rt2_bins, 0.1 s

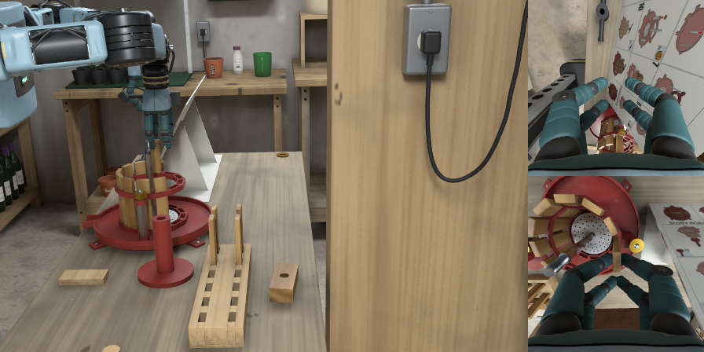R 391 71 196, -1 2 -100, 20 98 2, 4, tips 19 -9 131, 19 11 131, -19 6 131, -19 -4 131. L 362 339 231, 0 0 -100, 100 -1 0, 21, tips 18 19 131, 19 -18 131, -19 -19 131, -19 19 131. Base. Camera 387 -1365 596, 16 93 -33, 98 -18 -3

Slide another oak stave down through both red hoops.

0 128 128 121 128 128 128 255 128 128 128 128 128 128 128 128 128 128 128 128 128 128 128 128 128 128 205 128 128 128 128 128 128 128 128 128 128 128 128 128 128 128
